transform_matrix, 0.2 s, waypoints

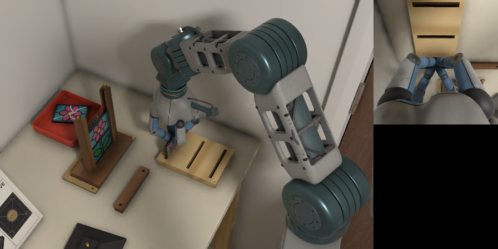R 546 -184 64, 0 0 -100, 47 89 0, 9, tips 0 -14 156, 14 0 155, 0 14 156, -14 0 156. Base. Camera -13 368 1064, 43 -46 -77, -72 -69 1
matrix: -0.885 0.465 0.001 0.546 0.465 0.885 0.000 -0.184 -0.001 0.001 -1.000 0.064; gripper: 0.009; thumb: 0.000 -0.014 0.156; index: 0.014 0.000 0.155; middle: 0.000 0.014 0.156; ring: -0.014 0.000 0.156
base: 0.000 0.000 0.000

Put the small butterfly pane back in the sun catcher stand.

matrix: -0.885 0.465 0.001 0.546 0.465 0.885 0.000 -0.184 -0.001 0.001 -1.000 0.071; gripper: 0.000; thumb: 0.000 -0.006 0.152; index: 0.001 0.000 0.148; middle: 0.000 0.001 0.149; ring: 0.000 0.000 0.148
